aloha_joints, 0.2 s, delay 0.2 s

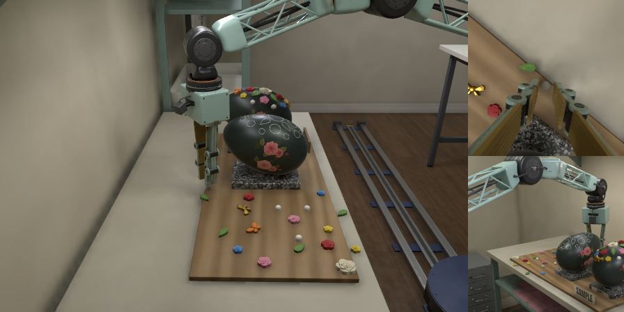R joints -14 69 41 0 71 -19, 1078 262 922, 0 0 -100, 54 -84 0, 27. Torso joints 149. Base. Camera 965 1257 1446, 4 -90 -43, -100 -4 -1
[-0.245, 1.196, 0.712, 0.002, 1.232, -0.330, 0.15, 0.149, 0.000, 0.000, 0.000]

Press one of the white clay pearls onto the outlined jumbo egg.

[-0.245, 1.210, 0.721, 0.001, 1.207, -0.330, 0.15, 0.149, 0.000, 0.000, 0.000]
